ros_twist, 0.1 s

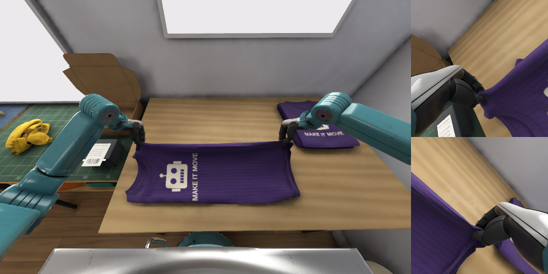R 490 -328 96, -30 0 -95, 95 1 -30, 0, tips 16 41 123, 20 55 125, 6 55 125. L 486 271 96, -30 -1 -95, -95 -1 30, 0, tips 10 -44 122, 21 -54 125, 5 -58 126. Base. Head 0 52. Camera 156 0 563, 62 0 -79, 0 -100 0

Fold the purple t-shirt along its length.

right_twist: {linear: {x: 0.042, y: -0.003, z: -0.045}, angular: {x: 0.00, y: 0.24, z: -0.02}}
right_gripper: {position: 0.000}
right_thumb: {thumb_x: 0.000, thumb_y: 0.000, thumb_z: 0.000}
right_index: {index_x: 0.000, index_y: 0.000, index_z: 0.000}
right_middle: {middle_x: 0.000, middle_y: 0.000, middle_z: 0.000}
left_twist: {linear: {x: 0.047, y: 0.001, z: -0.036}, angular: {x: -0.01, y: 0.19, z: 0.00}}
left_gripper: {position: 0.000}
left_thumb: {thumb_x: 0.000, thumb_y: 0.000, thumb_z: 0.000}
left_index: {index_x: 0.000, index_y: 0.000, index_z: 0.000}
left_middle: {middle_x: 0.000, middle_y: 0.000, middle_z: 0.000}
cmd_vel: {linear: {x: 0.000, y: 0.000}, angular: {z: 0.00}}
head: {pan: 0.00, tilt: 0.00}
